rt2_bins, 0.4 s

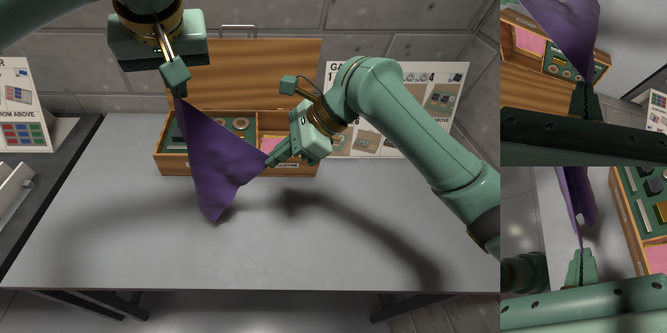R 444 -45 246, 2 60 -80, 100 -4 0, 2. L 474 116 386, 37 7 -93, -18 98 0, 2. Base. Head 0 50. Camera 126 0 603, 64 0 -77, 0 -100 0

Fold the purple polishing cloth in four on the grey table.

0 131 115 139 106 129 129 255 129 127 123 124 151 172 255 128 128 128 128 128
